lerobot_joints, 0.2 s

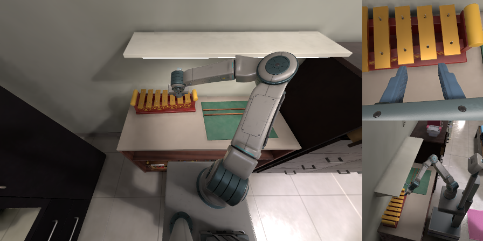R joints 34 54 80 117 87 -61 86, 574 170 234, 51 2 -86, 5 -100 0, 43. Torso joints 537. Base. Camera -5 150 777, 57 0 -82, 1 -100 0
{"j1.pos": 33.9, "j2.pos": 54.0, "j3.pos": 80.3, "j4.pos": 117.3, "j5.pos": 86.7, "j6.pos": -60.9, "j7.pos": 85.9, "grip.pos": 39, "t1.pos": 536.8, "forward.pos": 0.0, "left.pos": 0.0, "turn_left.pos": 0.0}

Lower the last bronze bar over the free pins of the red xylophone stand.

{"done": true}
